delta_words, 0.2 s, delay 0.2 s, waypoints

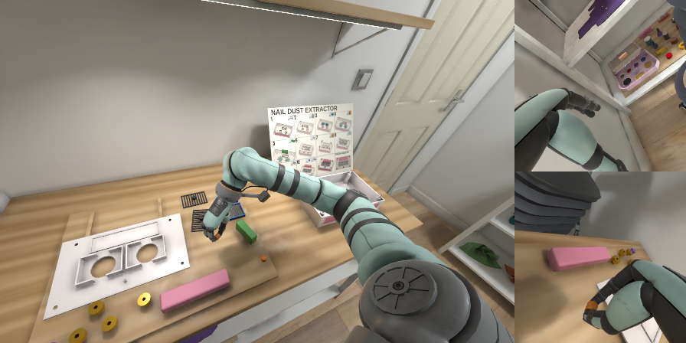R -55 459 280, 0 100 0, -62 -1 -78, 2, tips 13 28 104, 13 47 106, 6 38 53. L -256 856 -302, 0 100 0, 59 0 -80, 81, tips 13 10 103, 18 -89 104, 3 -89 105. Base. Head -37 31. Camera 1325, 7 63 77, 99 -11 0

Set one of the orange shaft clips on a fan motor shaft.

R down 17 near 1 tipaway 0 close 1t502510497i502491496m500500500 L right 0 tipaway 0 B500500500 E500500
